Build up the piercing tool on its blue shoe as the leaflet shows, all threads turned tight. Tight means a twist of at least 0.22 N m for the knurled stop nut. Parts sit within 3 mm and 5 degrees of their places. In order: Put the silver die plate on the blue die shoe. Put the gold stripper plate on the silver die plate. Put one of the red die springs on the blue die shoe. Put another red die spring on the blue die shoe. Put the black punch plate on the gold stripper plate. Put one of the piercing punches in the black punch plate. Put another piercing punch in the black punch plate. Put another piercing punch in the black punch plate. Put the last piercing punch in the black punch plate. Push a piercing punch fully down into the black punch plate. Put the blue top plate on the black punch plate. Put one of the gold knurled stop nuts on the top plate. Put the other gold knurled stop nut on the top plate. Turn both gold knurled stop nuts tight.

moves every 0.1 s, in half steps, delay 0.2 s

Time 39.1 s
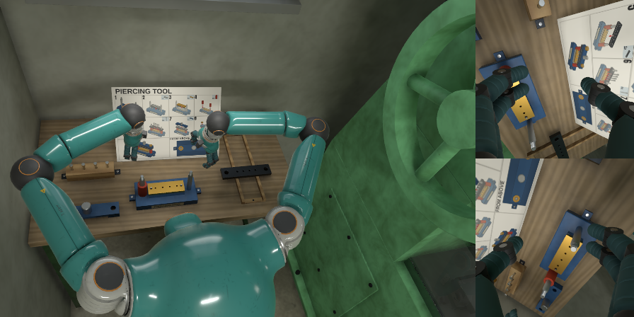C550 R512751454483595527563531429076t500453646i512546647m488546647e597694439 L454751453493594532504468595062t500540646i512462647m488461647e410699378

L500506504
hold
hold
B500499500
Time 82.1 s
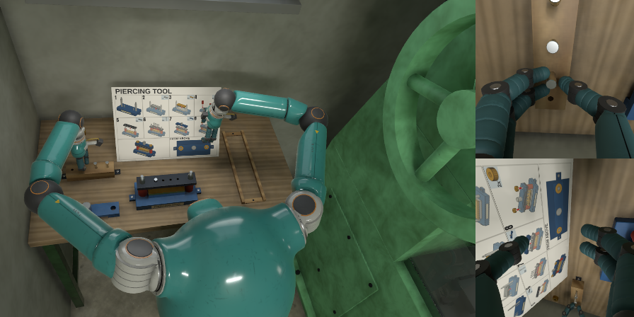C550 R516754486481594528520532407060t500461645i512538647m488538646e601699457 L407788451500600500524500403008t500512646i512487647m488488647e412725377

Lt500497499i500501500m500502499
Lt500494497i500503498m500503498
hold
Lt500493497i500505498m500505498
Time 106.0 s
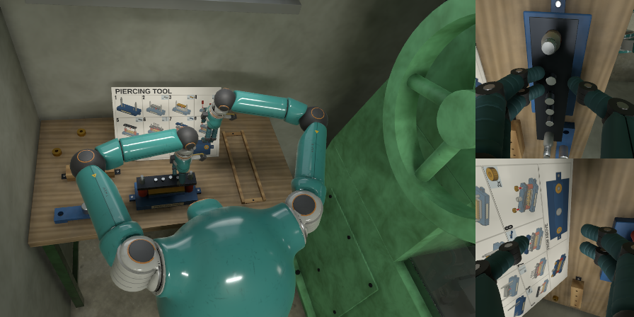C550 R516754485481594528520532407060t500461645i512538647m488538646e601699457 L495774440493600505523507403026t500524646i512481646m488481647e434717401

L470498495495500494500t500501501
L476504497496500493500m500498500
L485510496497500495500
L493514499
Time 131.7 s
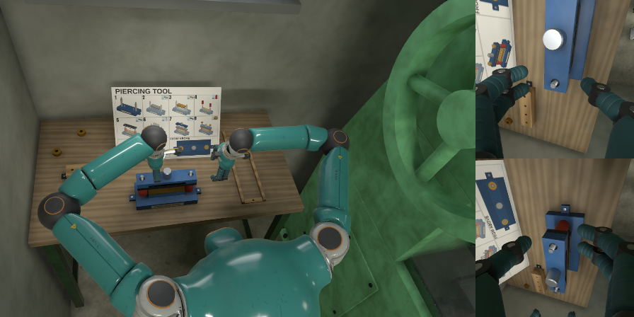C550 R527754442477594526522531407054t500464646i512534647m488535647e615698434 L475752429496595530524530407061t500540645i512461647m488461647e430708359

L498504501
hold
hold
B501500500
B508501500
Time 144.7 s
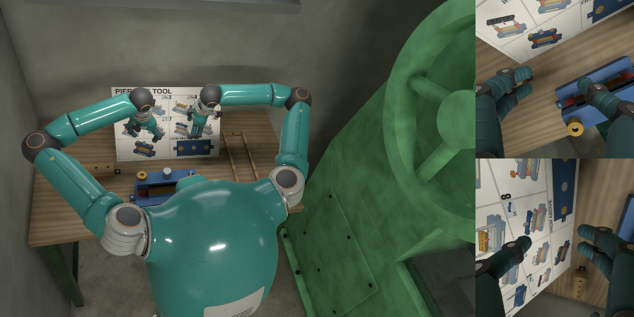C550 R502754486478594526521531407054t500464646i512534647m488535647e590698478 L462751466498596527595510471053t500536646i512466647m488465647e405707405

L498522510
hold
L500500500
hold
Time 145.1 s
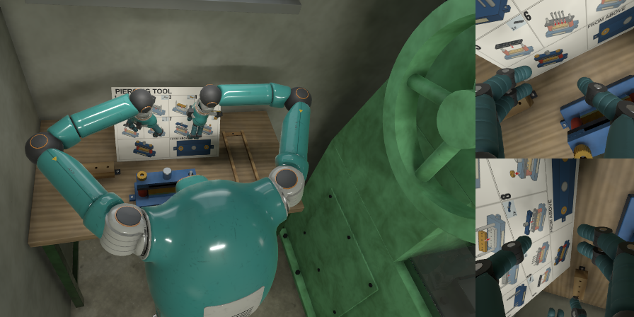C550 R502754486478594526521531407054t500464646i512534647m488535647e590698478 L461754472498594534595512471053t500536646i512466647m488465647e406710406

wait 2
B501502500
B502509500
B503517500
B504521500
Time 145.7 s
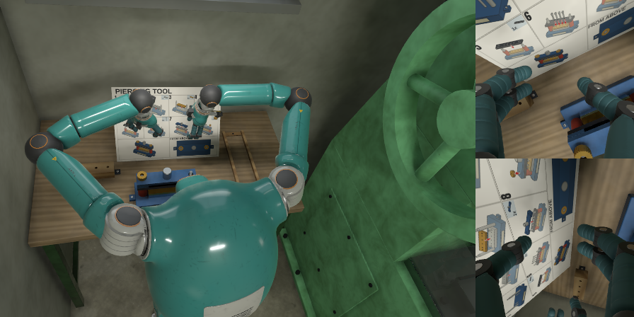C550 R502754486477594526521531407054t500464646i512534647m488535647e589698478 L461754472498594534595512471053t500536646i512466647m488465647e405710406

B504518500
B503510500
hold
hold
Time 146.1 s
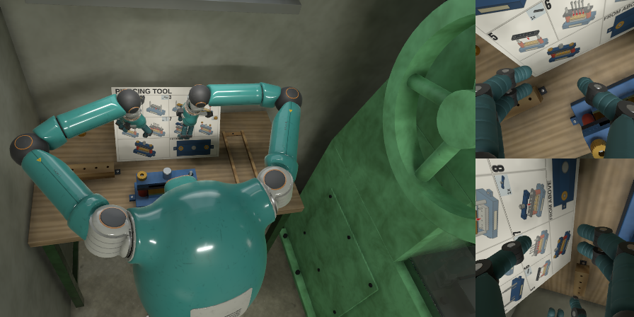C550 R493754485478594526521531407054t500464646i512534647m488535647e582698477 L452754470498594534595512472053t500536646i512466647m488465647e398710404

hold
hold
hold
hold
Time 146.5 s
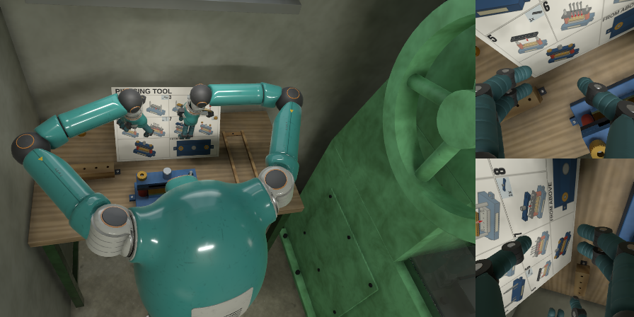C550 R494754485477594526521531407054t500464646i512534647m488535647e581698477 L453754471498594534595512471053t500536646i512466647m488465647e397710405

hold
R516498501499500498500 L496484502499496498500
R533494503498500496500 L487470506499490498500
R557490507497500495500 L464474518498480496500
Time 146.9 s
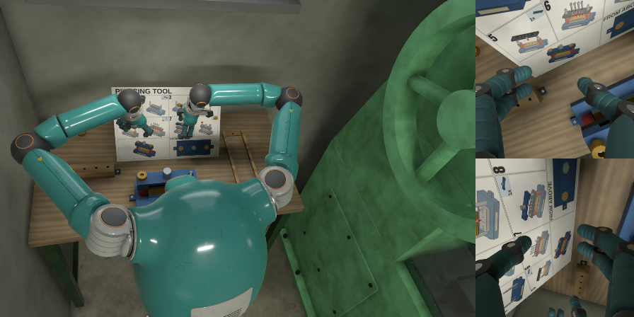C550 R494754485478594526521531407054t500464646i512534647m488535647e581698477 L453754471498594534595512472053t500536646i512466647m488465647e397710405

R577490510495500491500 L444492531496474496500
R590488510495498489500 L424506541497472495500
R593486511495498489500 L412514547497472495500
R588492510495500489500 L407518547498472496500
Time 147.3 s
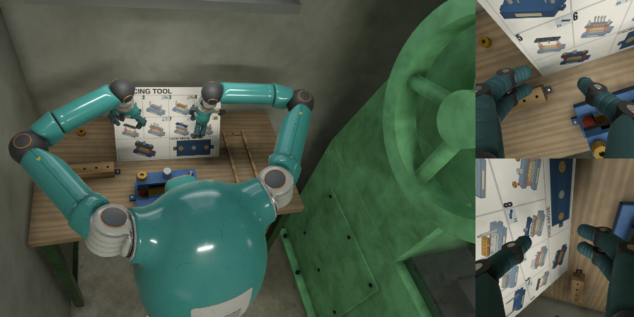C550 R508752487482596524523527407054t500464646i512534647m488535647e591697474 L444750476496595532599509487053t500536646i512466647m488465647e397708404

R578500508495500489500 L407518547498470496500
R550512506495498491500 L408520549498470496500
R522522504497500495500 L408520549498470496500
R505520502498500496500 L408526549498466496500e514504520
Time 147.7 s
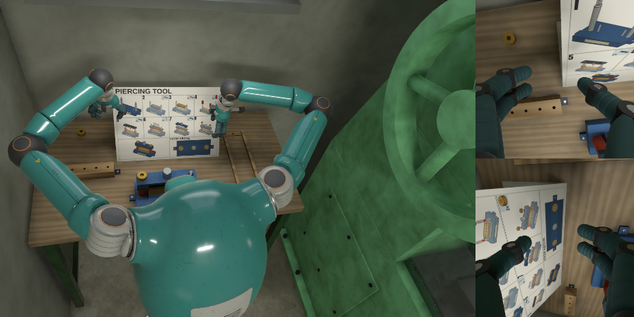C550 R526751488489597520526522406054t500464646i512534647m488535647e605696468 L424754486493596528600505508053t500536646i512466647m488465647e396711403

Re497496499 L412534547501462497500e521506523
L421546542501460497500e526518529
L428558539501460497500e532524533
L440582532499464498500
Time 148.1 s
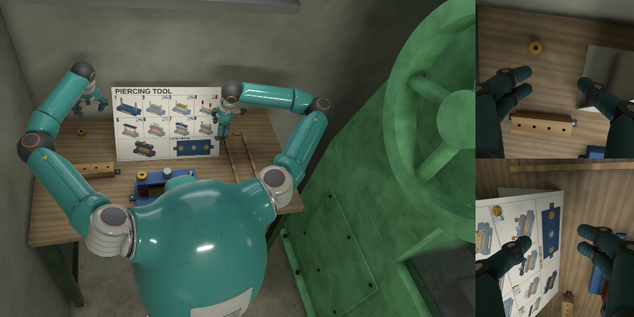C550 R527754489491598519527521406054t500464646i512534647m488535647e607697468 L404760496489596525594502534053t500536646i512466647m488465647e399713408

L453586526502468499500
L469592518502472499500
L483586511502474499500
L494566505500480500500
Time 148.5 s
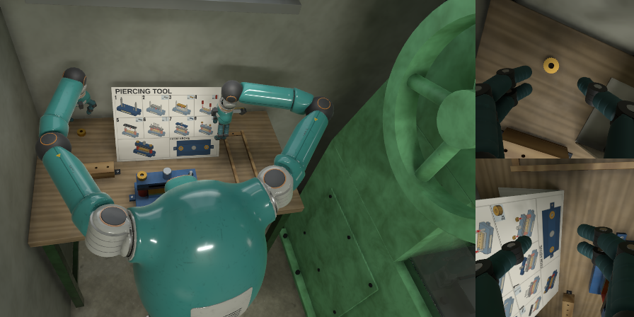C550 R527754489491598519527521406054t500464646i512534647m488535647e607696467 L392777502485597521582501557053t500536646i512466647m488465647e407720415

L498544501500488500500
L498524501501494502500
R500500500
hold
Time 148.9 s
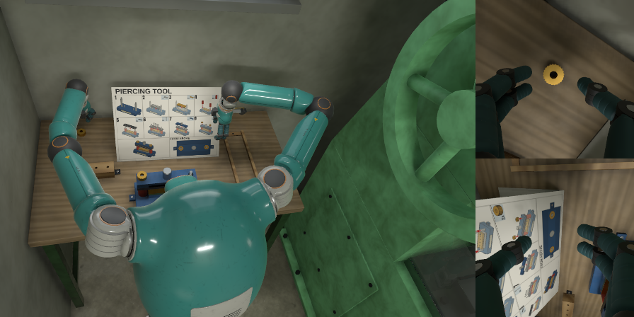C550 R527754489491598519527521406054t500464646i512534647m488535647e607696467 L390790503483597519574500567053t500536646i512466647m488465647e412727418

hold
L503512501t500495500i500505500m500505500
L501526502499500498500
L501538502t500495500i500505500m500505500
L501540502t500495500i500506500m500505500
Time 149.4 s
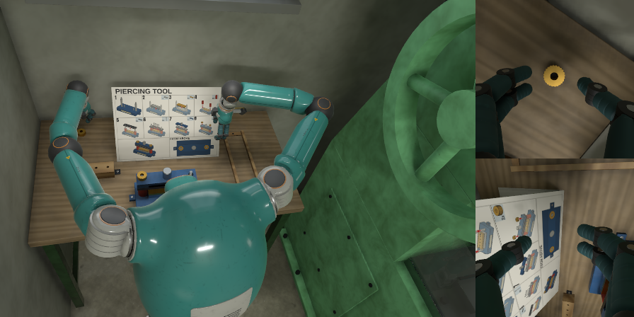C550 R527754489491598519526521406054t500464646i512534647m488535647e607696467 L390791503482596519574500567052t500535646i512466647m488466647e413728419

L503536501t500495500i500506500m500505500
L500526500t500495500i500506500m500505500
L500516500t500495500i500506500m500505500
Lt500495500i500506500m500505500
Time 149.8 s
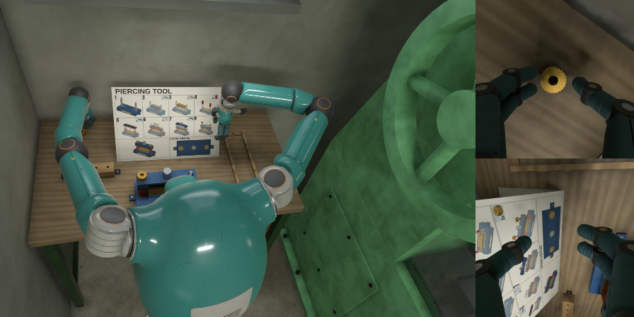C550 R527754489491598519527521406054t500464646i512534647m488535647e607696467 L391799503483597519574500567039t500529646i512473647m488472647e416732420

Lt500495500i500506500m500505500
Lt500495500i500501500m500505500
Lt500500499m500505500
Lt500498499i500503499m500501500
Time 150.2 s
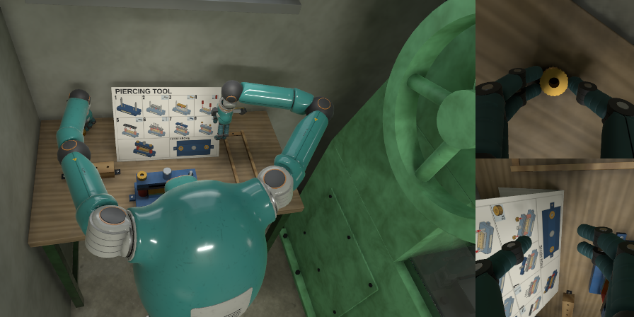C550 R527754489491598519527521406054t500464646i512534647m488535647e607696467 L390801503483597519574500567029t500524646i512478647m488477647e417733421

Lt500492497i500509497m500506498
Lt500484495i500513496m500510497
Lt500481493i500515495m500513496
Li500515495
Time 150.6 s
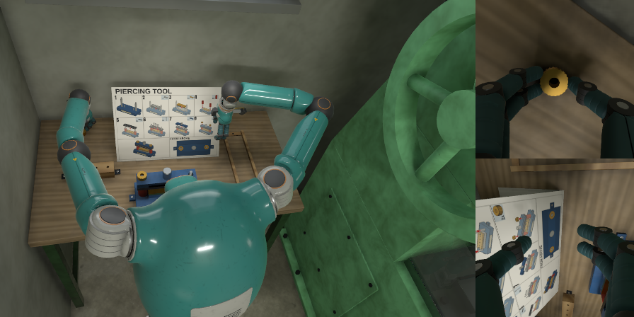C550 R527754489491598519527521406054t500464646i512534647m488535647e607696467 L391801503483597519574500567027t500523646i512479647m488479647e417733421

Lm500513496
hold
hold
L498500501t500485495i500513496m500511497
Lt500488496i500511497m500509497
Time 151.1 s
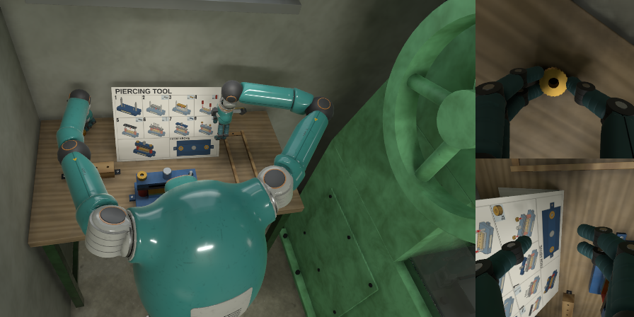C550 R527754489491598519527521406054t500464646i512534647m488535647e607696467 L391801503483597519574500567025t500521645i512480647m488479646e417733421

hold
hold
L500484500
L500464500500504500500
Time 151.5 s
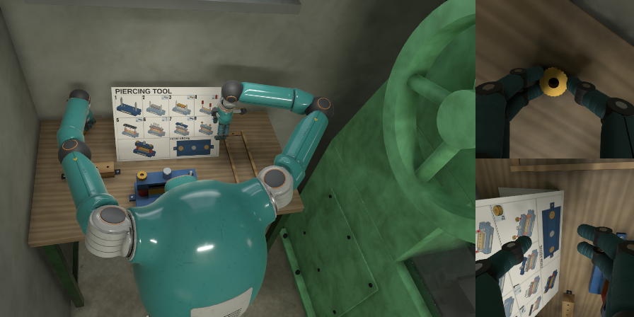C550 R527754489491598519527521406054t500464646i512534647m488535647e607696467 L390801503483597519574500567025t500522645i512479647m488479646e418733421

L500438500500510500500
L501420497497516499500
L504402496497522499500t500486495i500512496m500510497e475446490
L514396493496524497500t500484494i500514495m500511496e473442487
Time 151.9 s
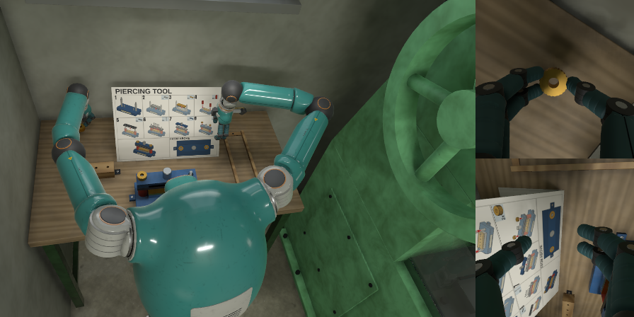C550 R527754489491598519527521406054t500464646i512534647m488535647e607696467 L390792503484597519577500564025t500522645i512479647m488479646e414730419

L528400484496524497500t500483494i500515495m500513496e470448480
L541410475496524497500
L557420467497528499500
L572440457497534499500
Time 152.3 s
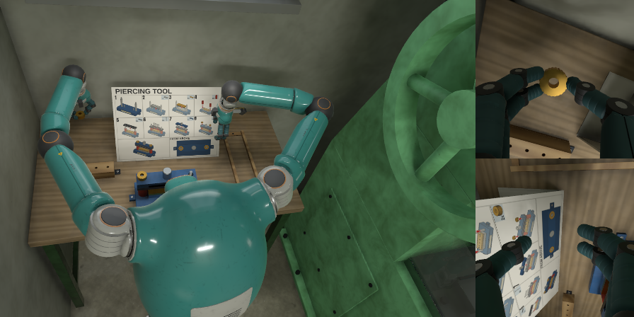C550 R527754489491598519527520406054t500464646i512534647m488535647e607696467 L395771501488597519587501549025t500521645i512480647m488480646e408719416

L583460451497536499500
L587474451496534497500
L591488450496530497500
L595494448498526496500e484496481
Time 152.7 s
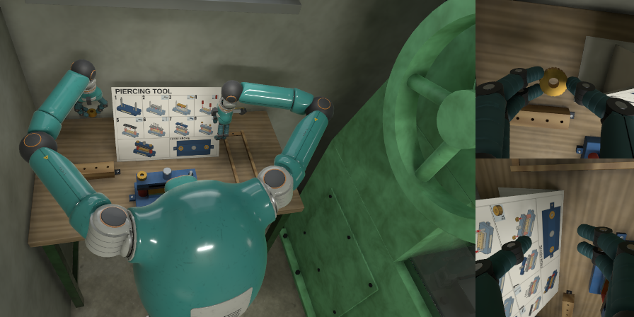C550 R527754489491598519527521406054t500464646i512534647m488535647e607696467 L411759492493598520597501526025t500521645i512480647m488480646e400713409

L592496447499524498500
L594496446499524498500
L593496449499524498500
L593498449499524498500
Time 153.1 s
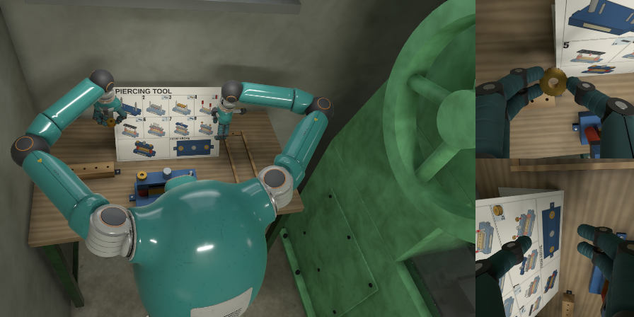C550 R527754489491598519527521406054t500464646i512534647m488535647e607696467 L431757480498598520600501506025t500521645i512480647m488480646e397713404

L593496449499524498500
L592496447499524498500
L592496447499524498500
L594496446499524498500
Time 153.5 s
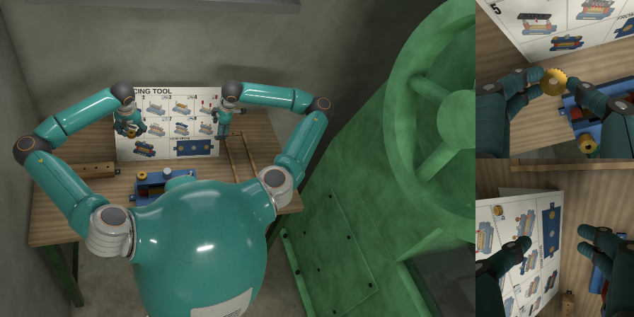C550 R527754489491598519527521406054t500464646i512534647m488535647e607696467 L451756469503598520599500488025t500521645i512480647m488480646e398713405

L595496448501524497500e528492529
L591496450502524499500
L592496447502524499500
L592496447502524499500
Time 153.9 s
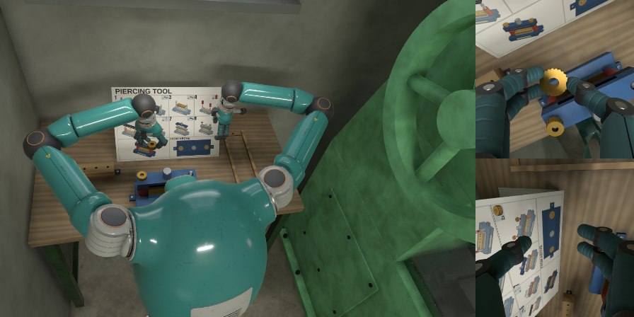C550 R527754489491598519527520406054t500464646i512534647m488535647e607696467 L472755458507598520596499471025t500521645i512480647m488480646e402713411

L592496447502524499500
L588500449501526497500
L577518457501526497500
L560540468504524498500
